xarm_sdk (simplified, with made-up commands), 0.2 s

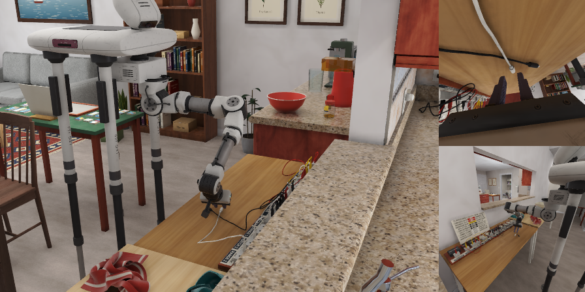R 605 -117 762, -16 69 -71, -97 -23 -1, 24. Base. Camera 1321 -1523 1564, -43 84 -33, 89 45 -1
arm.set_servo_cartesian([605.4, -116.8, 762.5, -179.5, 44.8, -76.2])
arm.set_gripper_position(189)
base.move(0.0, 0.0, 0.0)

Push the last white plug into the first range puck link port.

arm.set_servo_cartesian([601.5, -104.4, 746.6, -179.6, 44.7, -76.0])
